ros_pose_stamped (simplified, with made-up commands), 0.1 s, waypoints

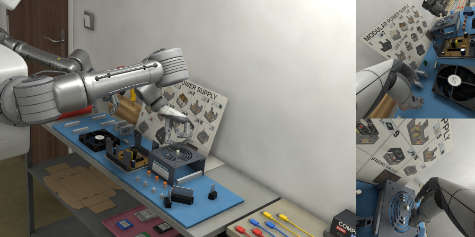R 667 -165 128, -19 -39 -90, 81 -58 8, 9, tips 17 33 122, 18 69 124, 7 47 79, -11 43 71. L 635 259 110, 0 0 -100, -78 63 0, 44, tips 14 -21 134, 25 -81 135, 7 -81 136, -11 -43 71. Base. Camera -435 -1270 922, 64 65 -41, 74 -67 9
right_pose: {position: {x: 0.6665, y: -0.1653, z: 0.1280}, orientation: {x: 0.870, y: 0.438, z: -0.178, w: 0.136}}
right_gripper: {position: 0.0088}
right_thumb: {thumb_x: 0.0168, thumb_y: 0.0329, thumb_z: 0.1221}
right_index: {index_x: 0.0182, index_y: 0.0690, index_z: 0.1238}
right_middle: {middle_x: 0.0072, middle_y: 0.0467, middle_z: 0.0795}
right_ring: {ring_x: -0.0105, ring_y: 0.0434, ring_z: 0.0712}
left_pose: {position: {x: 0.6353, y: 0.2588, z: 0.1095}, orientation: {x: 0.431, y: -0.902, z: 0.001, w: 0.001}}
left_gripper: {position: 0.0438}
left_thumb: {thumb_x: 0.0137, thumb_y: -0.0207, thumb_z: 0.1337}
left_index: {index_x: 0.0255, index_y: -0.0807, index_z: 0.1355}
left_middle: {middle_x: 0.0065, middle_y: -0.0807, middle_z: 0.1355}
left_ring: {ring_x: -0.0108, ring_y: -0.0432, ring_z: 0.0714}
base: {forward: 0.0000, left: 0.0000, turn_left: 0.000}

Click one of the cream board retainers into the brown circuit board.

right_pose: {position: {x: 0.6656, y: -0.1664, z: 0.1281}, orientation: {x: 0.909, y: 0.390, z: -0.116, w: 0.086}}
right_gripper: {position: 0.0087}
right_thumb: {thumb_x: 0.0170, thumb_y: 0.0331, thumb_z: 0.1220}
right_index: {index_x: 0.0182, index_y: 0.0684, index_z: 0.1236}
right_middle: {middle_x: 0.0072, middle_y: 0.0468, middle_z: 0.0797}
right_ring: {ring_x: -0.0105, ring_y: 0.0439, ring_z: 0.0711}
left_pose: {position: {x: 0.6353, y: 0.2583, z: 0.1095}, orientation: {x: 0.434, y: -0.901, z: 0.002, w: 0.002}}
left_gripper: {position: 0.0439}
left_thumb: {thumb_x: 0.0137, thumb_y: -0.0205, thumb_z: 0.1337}
left_index: {index_x: 0.0255, index_y: -0.0816, index_z: 0.1353}
left_middle: {middle_x: 0.0075, middle_y: -0.0813, middle_z: 0.1353}
left_ring: {ring_x: -0.0108, ring_y: -0.0433, ring_z: 0.0706}
base: {forward: 0.0003, left: 0.0002, turn_left: -0.001}
